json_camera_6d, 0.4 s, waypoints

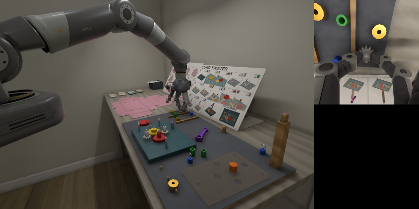R 145 15 954, 7 94 32, -41 -27 87, 13, tips 0 -20 176, 30 122 159, 0 17 179, -30 122 159. Base. Camera 374, -8 -95 -32
{"arm": {"position": [0.145, 0.015, 0.954], "rotation": [-0.909, 0.194, -0.369, -0.411, -0.266, 0.872], "gripper": 0.013, "thumb": [0.000, -0.020, 0.176], "index": [0.030, 0.122, 0.159], "middle": [0.000, 0.017, 0.179], "ring": [-0.030, 0.122, 0.159]}, "base": [0.000, 0.000, 0.000]}

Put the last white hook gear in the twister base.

{"arm": {"position": [0.145, 0.012, 0.953], "rotation": [-0.909, 0.195, -0.369, -0.411, -0.266, 0.872], "gripper": 0.000, "thumb": [0.000, -0.013, 0.174], "index": [0.030, 0.112, 0.167], "middle": [0.000, 0.007, 0.175], "ring": [-0.030, 0.112, 0.167]}, "base": [0.000, 0.000, -0.001]}
